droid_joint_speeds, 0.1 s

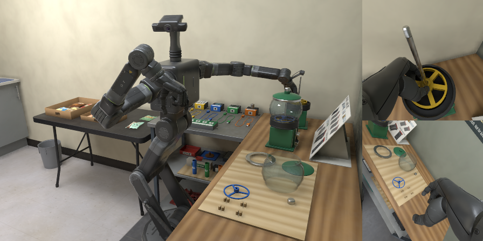R joints -36 77 85 103 106 -105 -20, 260 -507 404, 0 0 -100, 88 48 0, 36, tips 15 12 125, 15 81 126, 6 44 74, -10 41 66, -21 39 60. L joints 78 64 -82 63 44 -71 115, 550 649 189, 42 6 -90, 14 -99 0, 6, tips 15 -32 124, 16 -61 124, 7 -45 62, -10 -43 56, -22 -42 51. Torso joints 387. Base. Camera 742 -1371 718, -44 83 -33, 89 46 -2

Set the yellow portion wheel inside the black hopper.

[0.00, 0.01, 0.00, 0.00, 0.00, 0.00, 0.01, 0.63, 0.000, 0.000, 0.000, 0.000, 0.000, 0.000, 0.000, 0.000, 0.000, 0.000, 0.000, 0.000, 0.000, 0.000, 0.000, -0.11, -0.04, -0.02, -0.08, -0.01, 0.12, 0.07, 1.00, 0.000, 0.000, 0.000, 0.000, 0.000, 0.000, 0.000, 0.000, 0.000, 0.000, 0.000, 0.000, 0.000, 0.000, 0.000, -0.002, 0.000, 0.000, 0.00]
